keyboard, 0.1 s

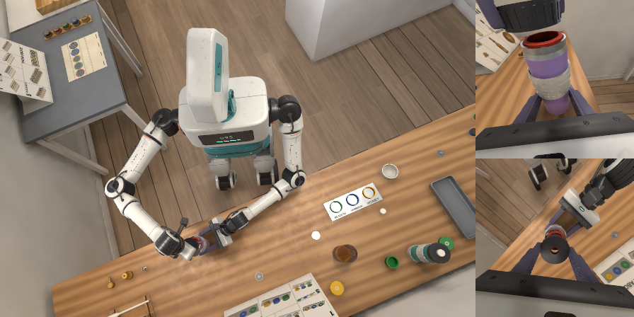R -343 1183 43, 0 100 -1, 86 0 -52, 70. L -339 1340 56, -78 50 -38, -43 0 90, 63. Base. Camera 1389, -11 94 33, 99 12 0

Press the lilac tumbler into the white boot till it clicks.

R> d3 f4 w3 x10 L> x10
